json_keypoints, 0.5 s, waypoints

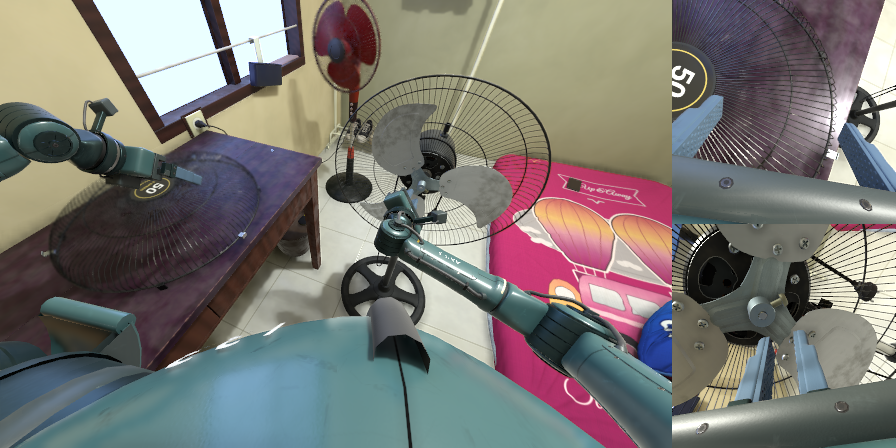R 605 -95 824, 93 -27 -25, -36 -58 -73, 20. L 438 458 932, 61 -2 -79, 1 -100 4, 110. Base. Head 11 49. Camera 106 16 1245, 65 13 -75, 20 -98 0
{"right": {"points": [492.7, -62.7, 853.2, 611.7, -83.0, 838.2, 597.4, -106.1, 808.9]}, "left": {"points": [365.1, 460.7, 1027.4, 439.0, 393.0, 934.8, 437.9, 522.7, 930.1]}, "base": [0.0, 0.0, 0.000], "head": [0.200, 0.850]}

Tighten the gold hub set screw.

{"right": {"points": [487.6, -75.8, 819.8, 608.8, -84.6, 824.8, 600.0, -121.7, 812.9]}, "left": {"points": [365.2, 460.7, 1027.2, 439.1, 393.0, 934.7, 438.0, 522.7, 930.0]}, "base": [0.1, 0.0, 0.000], "head": [0.201, 0.847]}
